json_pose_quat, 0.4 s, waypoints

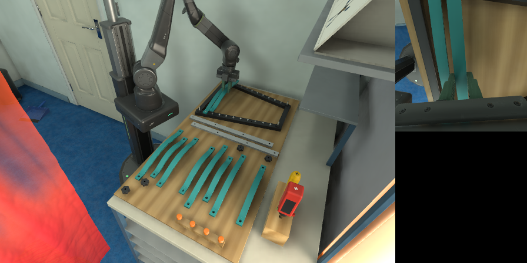R 339 328 79, 0 0 -100, 95 30 0, 21. Base. Camera 1010 -538 745, -53 52 -67, 69 72 1
{"arm": {"position": [0.339, 0.328, 0.079], "rotation": [0.000, 0.591, 0.807, -0.002], "gripper": 0.021}, "base": [0.000, 0.000, 0.000]}

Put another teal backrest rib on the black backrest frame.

{"arm": {"position": [0.339, 0.328, 0.071], "rotation": [-0.002, 0.591, 0.807, 0.000], "gripper": 0.000}}
